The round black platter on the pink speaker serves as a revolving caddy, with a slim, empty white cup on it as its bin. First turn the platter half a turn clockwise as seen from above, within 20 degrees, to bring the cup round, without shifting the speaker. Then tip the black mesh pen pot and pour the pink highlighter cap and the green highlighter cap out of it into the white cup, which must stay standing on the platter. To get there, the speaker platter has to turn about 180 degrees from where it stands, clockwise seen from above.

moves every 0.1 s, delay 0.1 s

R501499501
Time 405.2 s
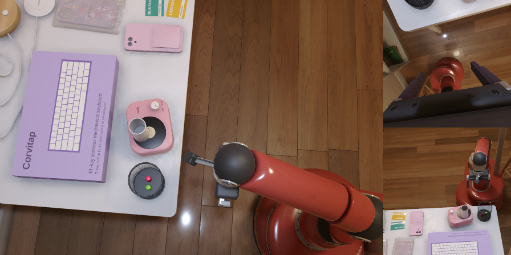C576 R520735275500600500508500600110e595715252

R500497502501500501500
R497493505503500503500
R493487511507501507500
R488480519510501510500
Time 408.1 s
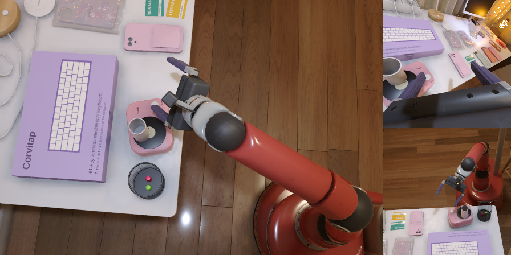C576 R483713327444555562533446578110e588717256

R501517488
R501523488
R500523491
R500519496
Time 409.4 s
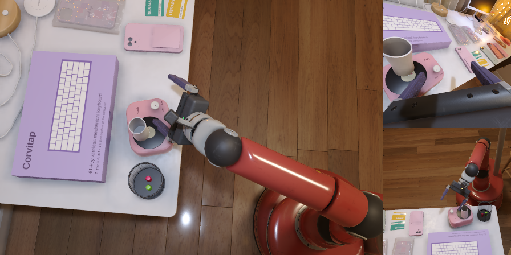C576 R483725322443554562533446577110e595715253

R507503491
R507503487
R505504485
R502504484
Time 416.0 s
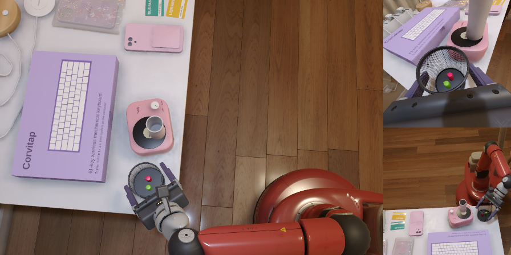C576 R472740276455557568583500555085e585717242

hold
hold
R501499500500500500493
R501499500500500500504
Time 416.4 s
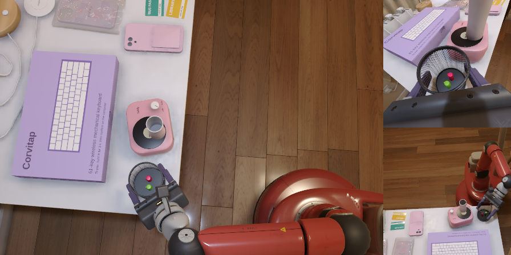C576 R472740276455557568583500555080e585717242

hold
R501499501
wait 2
R501494501499500501500
R500488500497499502500
R498481498493499505500
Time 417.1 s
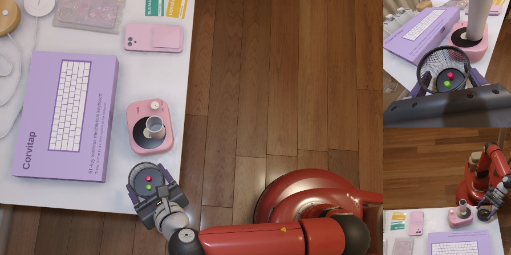C576 R472739276454558568583501555080e585717242

R496478497489498508500
R495476497486498509500
R495475498484498510500
R494475499484498511500
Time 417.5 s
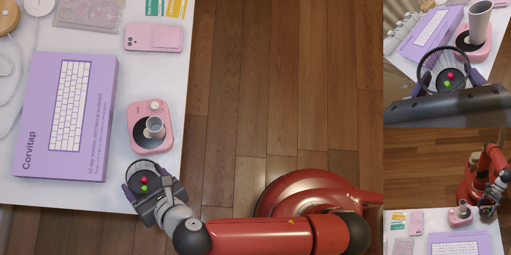C576 R470731275448562559581515556080e585717243

R494476500484497511500
R494477501484497511500
R494478503485498511500
R494479505485498512500
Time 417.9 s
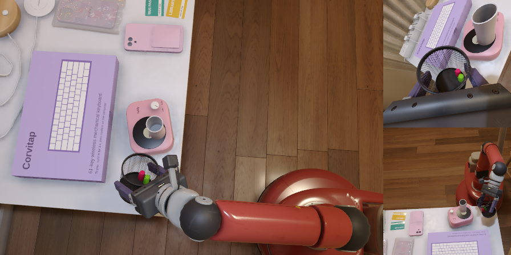C576 R467722275437565542575540552080e585717246

R495481506485498511500
R496482508485498511500
R496483508485498512500
R497485510485498512500
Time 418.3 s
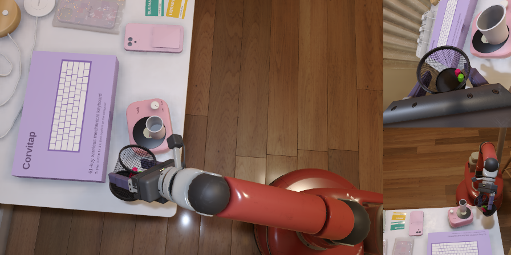C576 R465714277426562527566561543080e585717249

R499486511485498512500
R500488512485498512500
R502489512485499512500
R503492513485499512500
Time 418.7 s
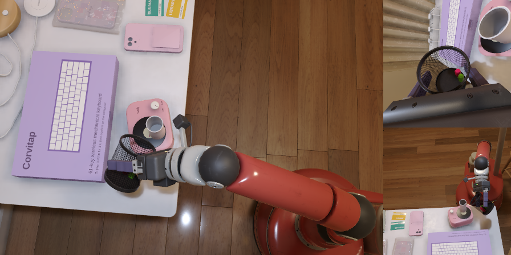C576 R464708281415551511552581528080e589716252

R504494514485499512500
R506496515485499511500
R507498514486499511500
R507499511489499509500
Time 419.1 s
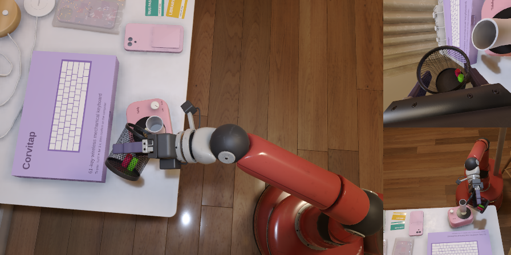C576 R465706287407538500538592510080e594715254

R506500507493500506500
R503500504
hold
hold
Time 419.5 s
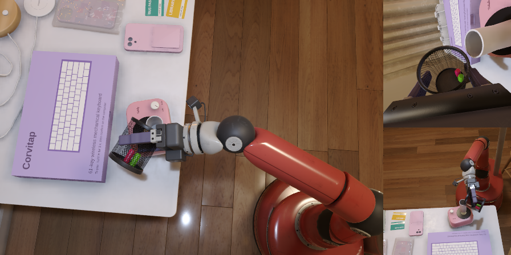C576 R467707290405531497531595502080e597715254

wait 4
R501498499
hold
hold
hold
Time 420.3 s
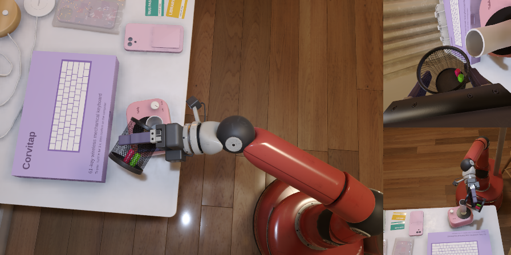C576 R467707290405531497531595502080e597715254

R502498501497500502500
R502497502494500504500
R502496503490500506500
R502495505487500508500
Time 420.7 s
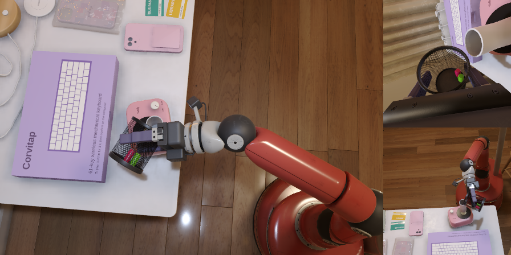C576 R467706290404528496528596498080e598714254

R503494505486500509500
R503494505487500509500
R503494505488500508500
R503495504490500507500
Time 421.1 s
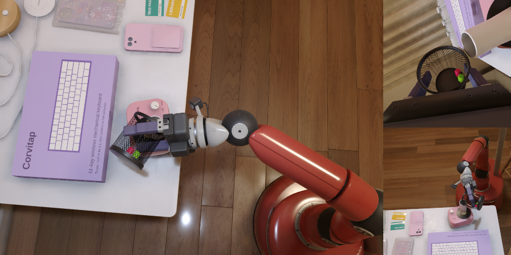C576 R468704292401514492516596478080e599714254

R504495504491500505500
R503495503492500505500
R503495503492500505500
R503496503492500505500
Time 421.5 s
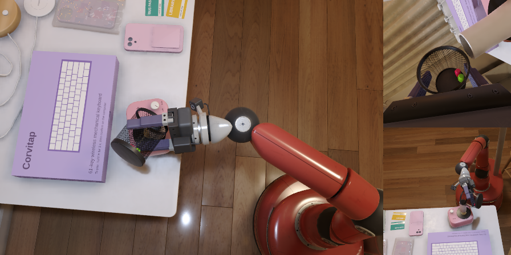C576 R469702293401505490508594466080e600714254

R503496504492500505500
R503496504493500505500
R503496504493500505500
R504496504493500505500
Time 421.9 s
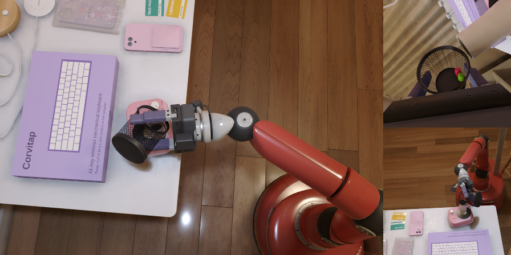C576 R469701295401498490502590456080e601714254

R503497504492500505500
R503497504492500505500
R503497504493500504500
R503496504494500504500
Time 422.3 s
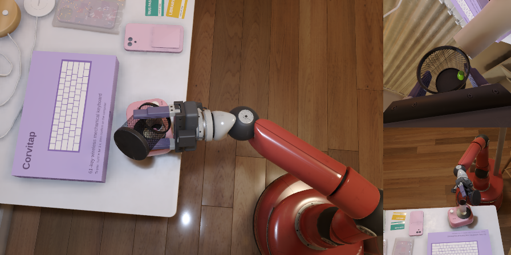C576 R470700296401491491497585447080e601714254

R503497502495500503500
R502499501496500502500
hold
hold
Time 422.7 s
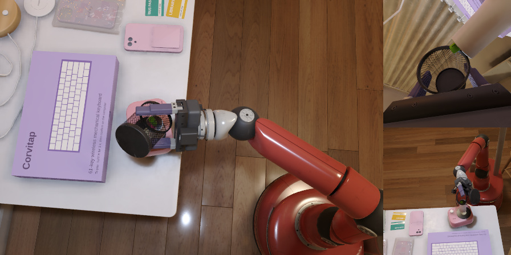C576 R471699297401486492493580441080e602714254

hold
hold
hold
hold
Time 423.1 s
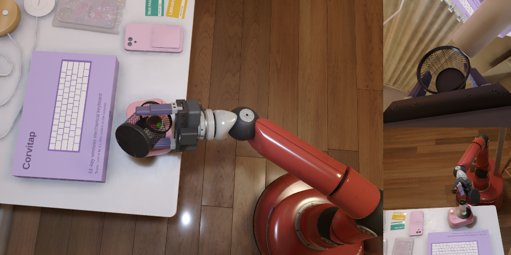C576 R471699297401486492493581441080e602714254

R499498498502499499500
R497498495505499497500
R495497490509499494500
R494497486512500491500
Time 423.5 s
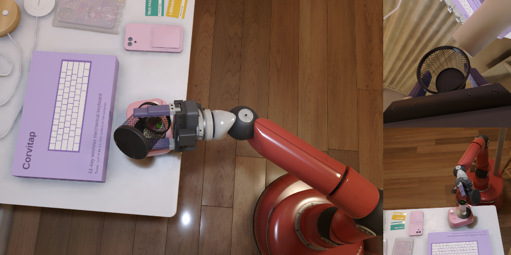C576 R470699296401489490496583445080e601714254

R494498485514500490500
R494499486514500490500
R495500486514499490500
R496501486514499490500
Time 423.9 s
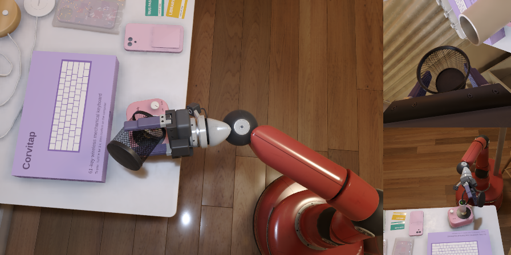C576 R467699291401503489507591460080e600714254

R496503487514500490500
R496504487514500489500
R497506487515500489500
R498507488516500489500
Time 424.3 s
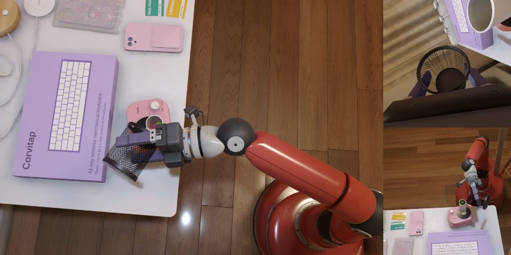C576 R465700285402520491522595479080e598714254

R499508489516500489500
R500508490516501488500
R500510490516501488500
R500511490516500488500
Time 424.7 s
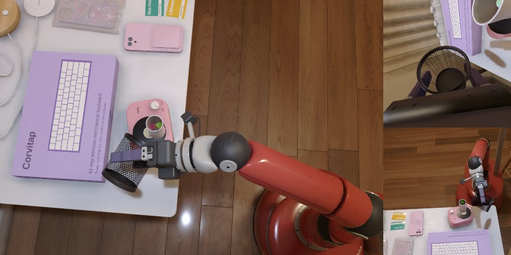C576 R464704279408539499539592503080e595715253

R501512492515500489500
R503513492515501489500
R503514493516501489500
R503515494516501488500
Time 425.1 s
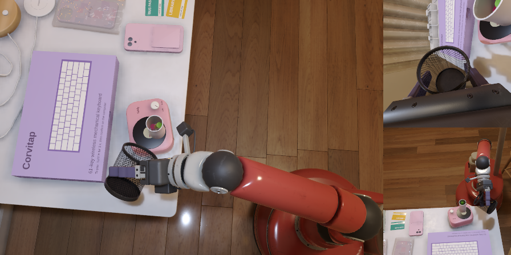C576 R465710276415552510553582522080e591716252

R504515496516501488500
R505515496516501489500
R505516497516501489500
R505517498516501489500
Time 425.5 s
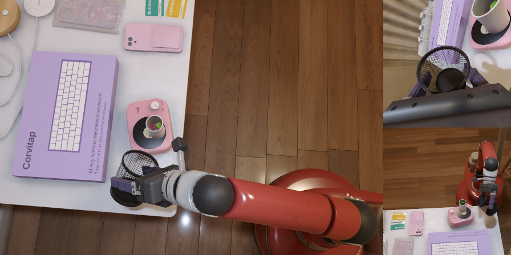C576 R466716274425562524566565539080e589716249

R505518500516502489500
R506518500516502489500
R506518501516501489500
R507518502516501489500
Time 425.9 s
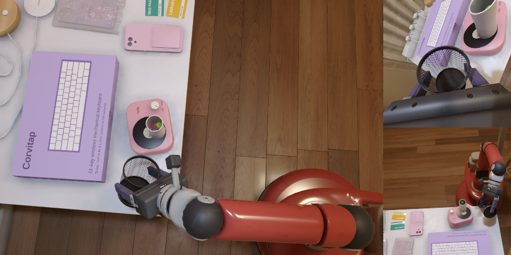C576 R468724273436565541575543550080e587717247

R507518504516502489500
R506518504516502489500
R506518505516502490500
R506519506515501490500
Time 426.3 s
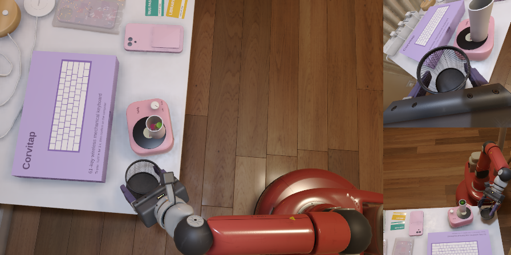C576 R470731274446564555581522555080e586717244

R506517506513501492500
R505514505510501494500
R503509502505501497500
R501506501
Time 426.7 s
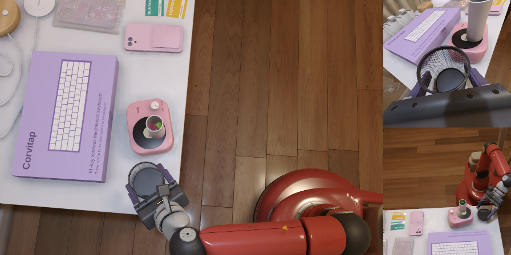C576 R472738276454557568583500556080e585717243

R501503501500500499500
hold
R501499501500500500500
hold
R501499500500500500512
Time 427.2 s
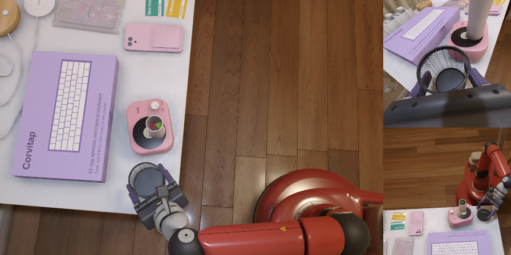C576 R472740276455557568583499555080e585717242

hold
hold
hold
R501499500500500501518
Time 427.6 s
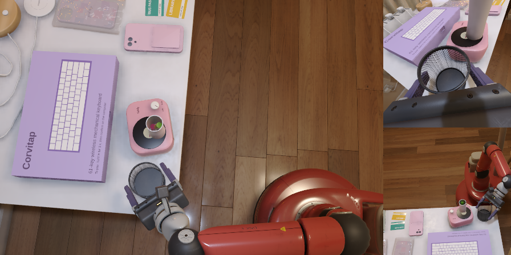C576 R472740276455557568583499556092e585717242

R504494496
R508488490
R513476482
R516467477
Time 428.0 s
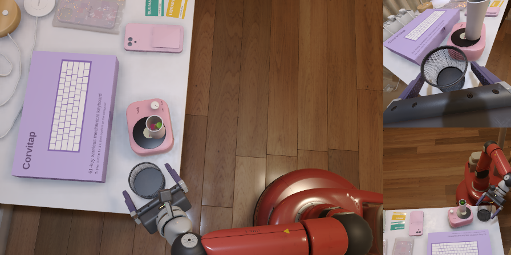C576 R474737273455557568583500555110e586717242

R516461478
R514463483
R509473489
R506483493
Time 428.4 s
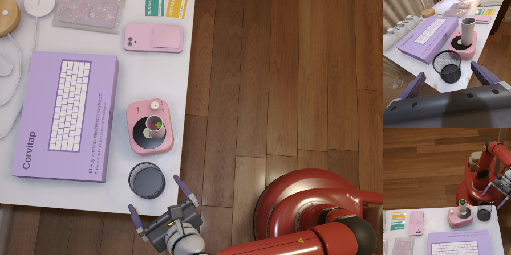C576 R479724265454557568583500556110e588717241

R502492497
R502496500
hold
hold
hold
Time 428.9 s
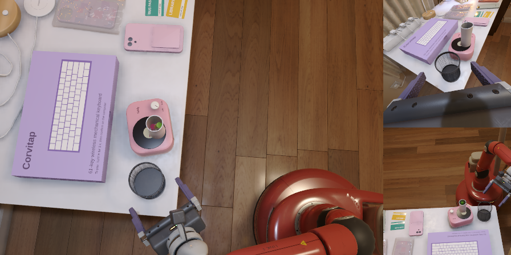C576 R480719263455557568583500556110e587717240

hold
R500499501
hold
hold
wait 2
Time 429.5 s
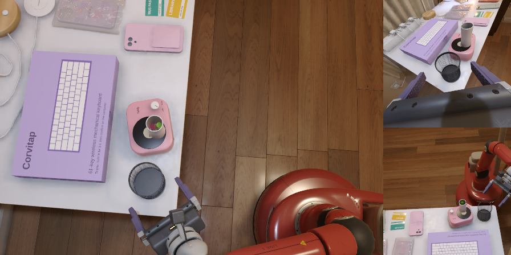C576 R480719264455557568583500556110e587717240

hold
hold
hold
hold
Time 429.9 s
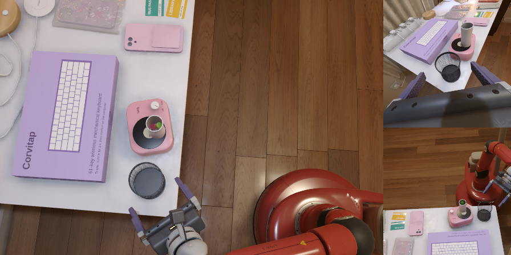C576 R480719264455557568583500556110e587717240

hold
hold
hold
hold
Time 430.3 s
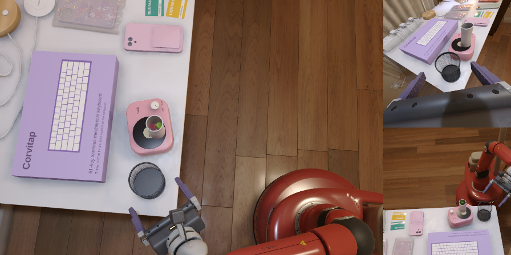C576 R480719264455557568583500556110e587717240

done
